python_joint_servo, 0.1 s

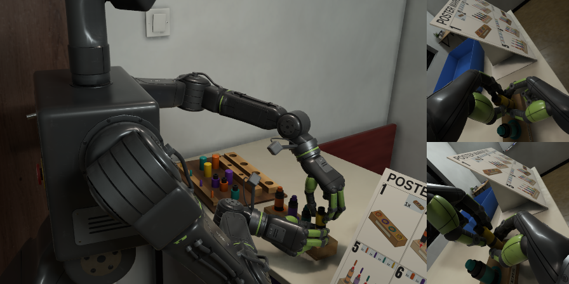R joints 36 -6 -78 71 138 103 -3, 528 28 822, 95 12 -28, 12 -99 0, 17, tips 15 30 124, 23 62 126, 6 62 126, -10 43 56, -22 42 51. L joints 79 30 -90 86 88 -47 -11, 530 32 865, -1 0 -100, -43 90 0, 18, tips 15 -31 124, 24 -64 125, 6 -64 125, -10 -40 64, -21 -39 58. Torso joints 393. Base. Camera -63 -747 1405, 35 87 -36, 93 -37 2
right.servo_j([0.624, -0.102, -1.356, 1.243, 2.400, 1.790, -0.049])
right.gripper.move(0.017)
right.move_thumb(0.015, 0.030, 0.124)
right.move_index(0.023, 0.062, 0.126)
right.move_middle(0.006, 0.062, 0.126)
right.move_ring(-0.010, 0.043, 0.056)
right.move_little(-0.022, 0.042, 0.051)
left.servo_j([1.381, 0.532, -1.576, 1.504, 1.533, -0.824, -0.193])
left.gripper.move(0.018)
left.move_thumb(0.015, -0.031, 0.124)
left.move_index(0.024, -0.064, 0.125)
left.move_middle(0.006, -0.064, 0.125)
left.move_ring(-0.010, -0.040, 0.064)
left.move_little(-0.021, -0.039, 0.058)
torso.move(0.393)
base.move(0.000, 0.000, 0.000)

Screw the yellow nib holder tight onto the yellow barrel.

right.gripper.move(0.002)
right.move_thumb(0.018, 0.061, 0.112)
right.move_index(0.021, 0.045, 0.119)
right.move_middle(0.006, 0.049, 0.120)
right.move_little(-0.021, 0.041, 0.051)
left.gripper.move(0.003)
left.move_thumb(0.016, -0.043, 0.121)
left.move_index(0.023, -0.058, 0.123)
left.move_middle(0.006, -0.058, 0.123)
left.move_ring(-0.010, -0.040, 0.061)
left.move_little(-0.020, -0.040, 0.055)
